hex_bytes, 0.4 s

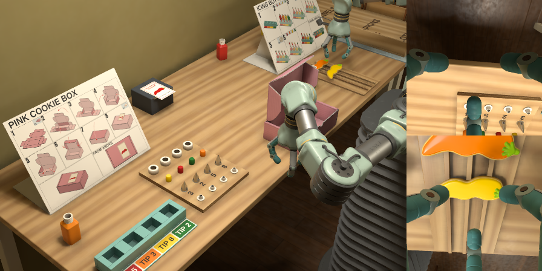R 559 1028 1999, 0 100 0, 91 0 42, 61, tips 0 -38 146, 33 19 146, -34 20 147. L 261 982 1200, 0 100 0, -7 0 -100, 59, tips 0 38 139, 32 -19 139, -32 -19 139. Base. Camera 1123, 1 59 81, 100 -1 0

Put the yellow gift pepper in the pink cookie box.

83F8289EE800800800921800800800800800800800800800800800800800800800952800800800800800800800800800800800800
